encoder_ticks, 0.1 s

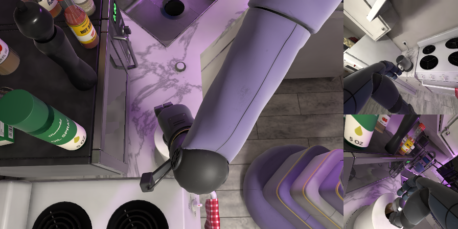R joints -32 130 8 98 -84 85 -41, 386 -556 283, -1 0 -100, -46 -89 1, 40, tips 17 12 106, 26 68 106, 7 68 106. L joints 123 4 -82 85 84 -97 80, 436 -49 511, 0 0 -100, -100 0 0, 83, tips 17 11 104, 26 -92 107, 7 -92 107. Torso joints 519. Camera 459 -449 800, -18 -25 -95, -69 72 -5
1680,3523,2135,3162,1090,3017,1586,40,17,12,106,26,68,106,7,68,106,3445,2090,1117,3010,3003,940,2960,83,17,11,104,26,-92,107,7,-92,107,519

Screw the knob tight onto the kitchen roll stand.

1808,3464,2057,3288,916,2918,1401,40,17,12,106,26,68,106,7,68,106,3445,2090,1117,3010,3003,941,2960,83,17,11,104,26,-92,107,7,-92,107,519
